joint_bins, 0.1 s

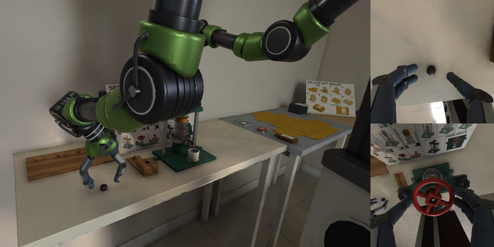R joints -23 39 62 39 -94 103, 620 85 1091, -1 -1 -100, 27 -96 1, 78, tips 0 -47 145, 12 47 146, -12 48 147. L joints 36 3 75 35 -99 60, 402 375 854, 0 -1 -100, 12 -99 1, 56, tips 0 37 145, 12 -37 147, -12 -36 146. Torso joints 816. Base. Camera -207 314 1242, 91 -27 -31, -26 -96 8

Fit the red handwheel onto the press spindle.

128 128 126 128 130 127 128 128 128 128 128 128 128 128 128 128 128 128 128 128 128 128 114 128 128 128 128 128 128 128 128 128 128 128 128 128
